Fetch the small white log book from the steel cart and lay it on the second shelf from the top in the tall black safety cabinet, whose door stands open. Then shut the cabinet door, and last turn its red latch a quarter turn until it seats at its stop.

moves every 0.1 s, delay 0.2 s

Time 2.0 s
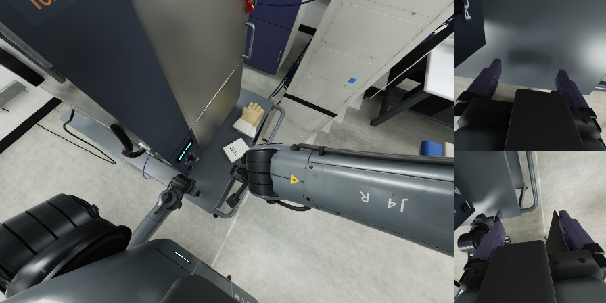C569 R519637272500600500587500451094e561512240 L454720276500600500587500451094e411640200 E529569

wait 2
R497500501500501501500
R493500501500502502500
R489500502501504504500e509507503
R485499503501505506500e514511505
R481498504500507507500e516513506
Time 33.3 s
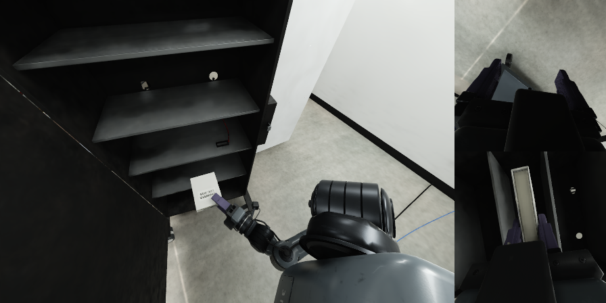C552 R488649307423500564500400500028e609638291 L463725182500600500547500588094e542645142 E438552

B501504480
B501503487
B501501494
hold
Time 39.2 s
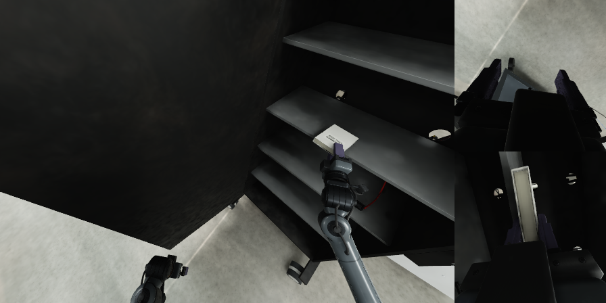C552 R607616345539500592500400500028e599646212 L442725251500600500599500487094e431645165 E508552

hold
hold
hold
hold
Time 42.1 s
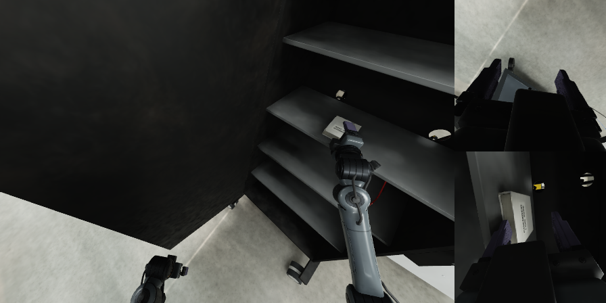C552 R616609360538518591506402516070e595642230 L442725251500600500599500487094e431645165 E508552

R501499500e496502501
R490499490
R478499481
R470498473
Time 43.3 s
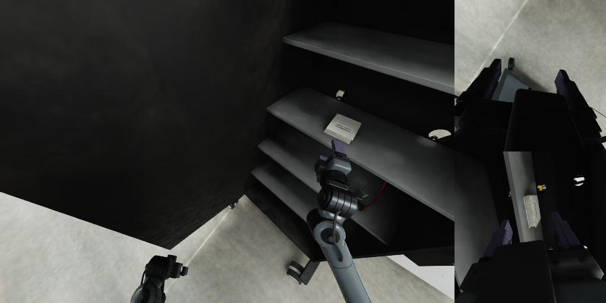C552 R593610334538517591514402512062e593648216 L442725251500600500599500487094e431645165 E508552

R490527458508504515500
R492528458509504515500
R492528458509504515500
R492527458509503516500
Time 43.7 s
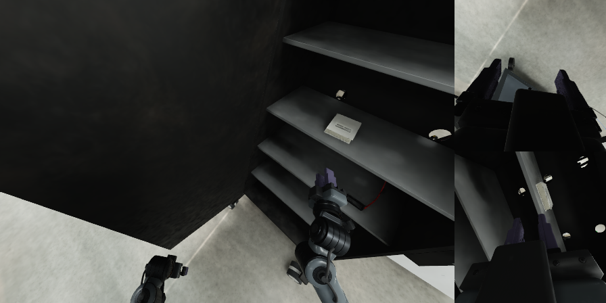C552 R587621316539514591534406500028e588653196 L442725251500600500599500487094e431645165 E508552

R491527458509503516500
R491528458508503515500
R491528458508503515500
R492527458509504515500e501480458
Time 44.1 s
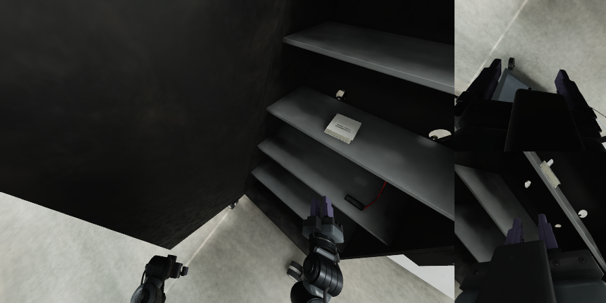C552 R583633297540511591555418486028e587651171 L442725251500600500599500487094e431645165 E508552

R492526460508504515500
R493522468507503512500
R495516477505502508500
R497508488502501504500
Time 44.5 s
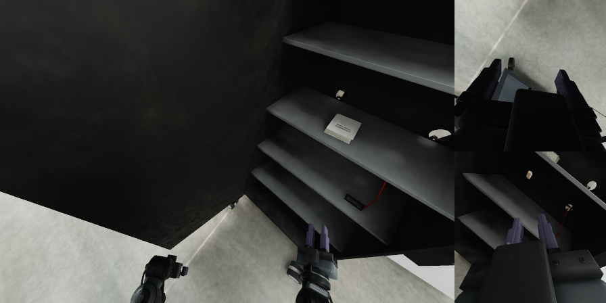C552 R579645278542510590572436473028e587642152 L442725251500600500599500487094e431645165 E508552

R500502497
R501500501500500500500
hold
B499500499
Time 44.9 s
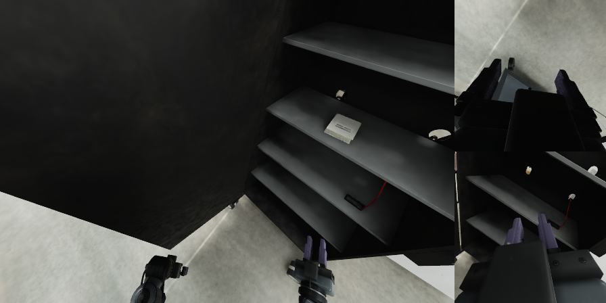C552 R578649272543509590576443469028e586639147 L442725251500600500599500487094e431645165 E508552

B493500492
B482500479
B468500464
B457500451
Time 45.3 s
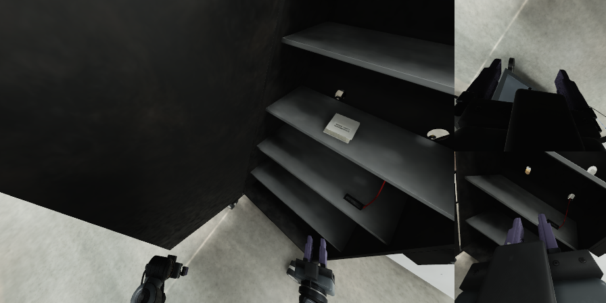C552 R578649272543509590576443469028e586639147 L442725252500600500599500487094e431645165 E508552

B448501440
B443502434
B440502431
B441502432
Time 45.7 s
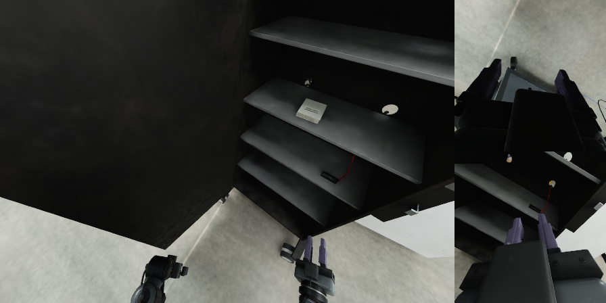C552 R578649272543509590576443469028e586639147 L442725251500600500599500487094e431645165 E508552

B445502436
B451502443
B460501454
B472500467
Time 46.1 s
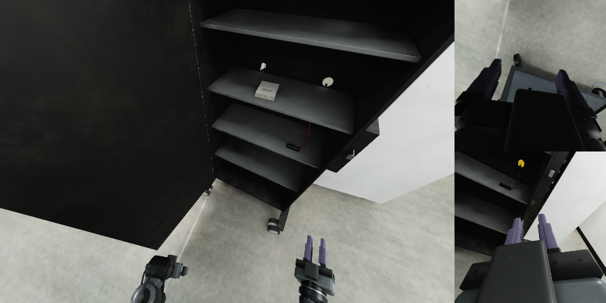C552 R578649272543509590576443469028e586639147 L442725251500600500599500487094e431645165 E508552

B485500482
R500499503
hold
hold
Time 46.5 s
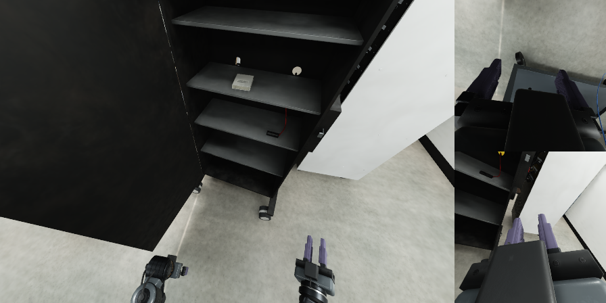C552 R578649271543509590576443469028e586639147 L442725251500600500599500487094e431645165 E508552

hold
hold
hold
hold
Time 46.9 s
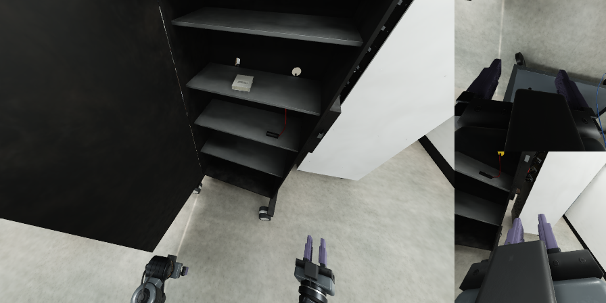C552 R578649272543509590576443469028e586639147 L442725251500600500599500487094e431645165 E508552

R502498503504502506503 L486499503504500502460
R504496506509503511500 L470497507509500504460
R504496507510503513500 L455495510513500505460
R505496507510503513500 L449494511516500506500
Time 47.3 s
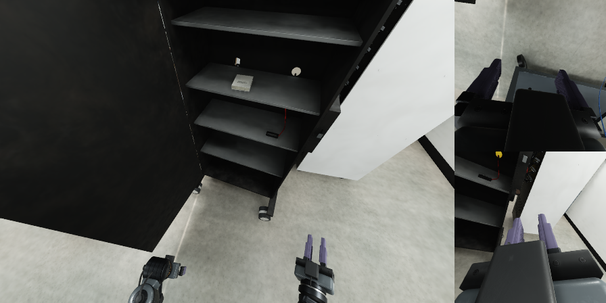C552 R579649273545508589579449465028e585640147 L438725252498600504599503487094e430645164 E508552

R505496507510504513500 L446494512518500507460
R504496506510504513500 L444493513518500507460
R504496506510504513500 L443492513517500507460
R506496507510503513500 L445492512517500507460
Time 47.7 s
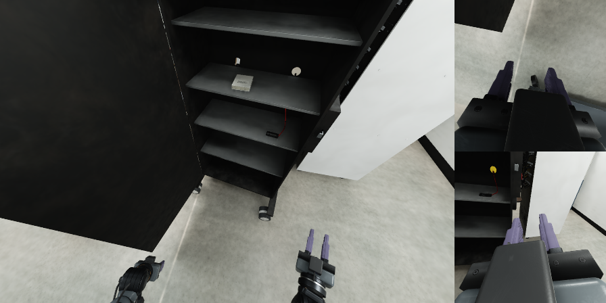C552 R581647276548503587584472454031e582642150 L415722257489595528598515489048e427639158 E508552

R505496507510503513500 L448491511517500506500
R505497506510504513500 L451490510516500505500
R505496507510504513500 L454486509516501504500
R505496507510503513500 L457483507516501503500
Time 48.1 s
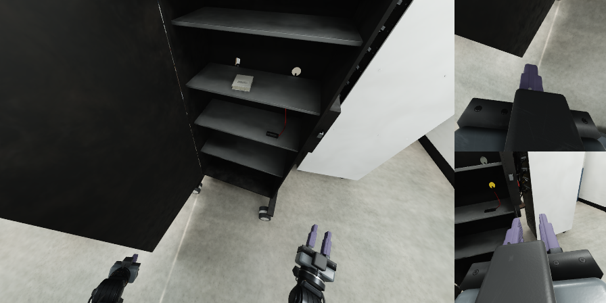C552 R583645279553500585585497447031e578645152 L392719262480584551596526494000e421635154 E508552

R505497506510503513500 L461480506515502502500
R505497506510504513500 L465477505515503501500
R505496507509504513500 L467473504515504500500
R505496507509504513500e492507511 L470470502514504499500
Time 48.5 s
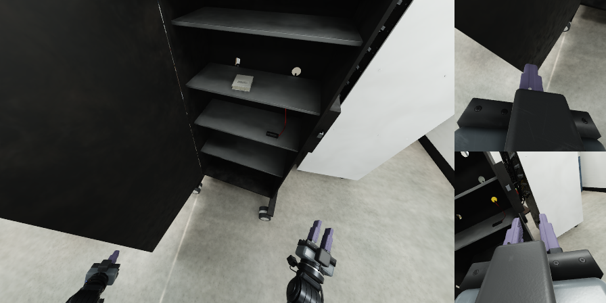C552 R585644282557498582580523444031e573648156 L373710266479568570595531498000e415632153 E508552

R505497506510504513500 L474467501514505498500
R505497506510504513500 L477464500514506497500
R505497506510503513500 L480459499514507496500
R505497507510503512500 L483456498513508495500e494495499
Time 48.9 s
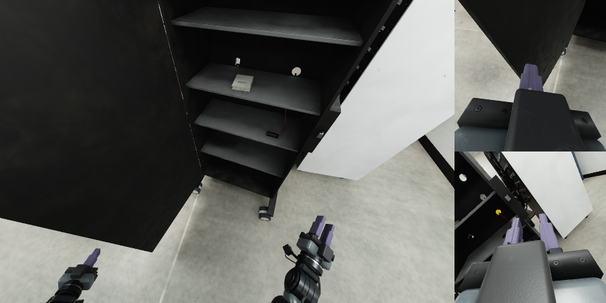C552 R588642285563498578569547445031e568651161 L360696266486552584596529498000e408627151 E508552

R505497507510504512500 L487454496513509493500e500503502
R504497506509504512500 L490451495513510492500e498503504
R502498503505502508500 L492447493512511492500e492498503
L495444492512512492500e488496504
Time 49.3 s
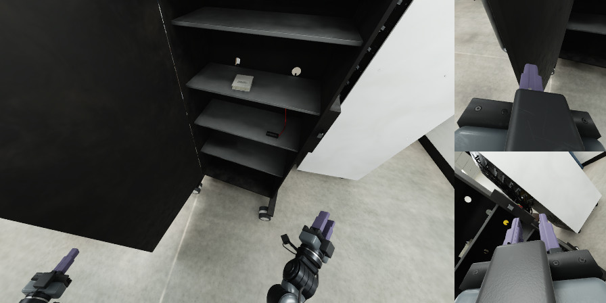C552 R590641288567499574555567450031e563654166 L353676265501534594597522491000e405624150 E508552

L497444492512512492500e486496505
L498444492512512491500e483492504
L498444492511512491500e481493506
L497444491511512491500e481495509
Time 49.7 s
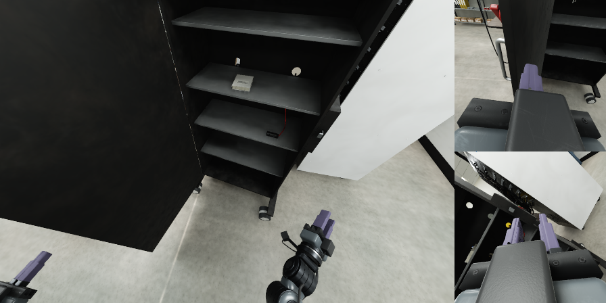C552 R590640288568501573552571452031e561654167 L351652261520515597597513478000e401623152 E508552

L497444491512512491500e480493509
R500500501501500500500 L497443491512513491500e479489508
R500500500 L497443490511513491500
L496444491511512491500
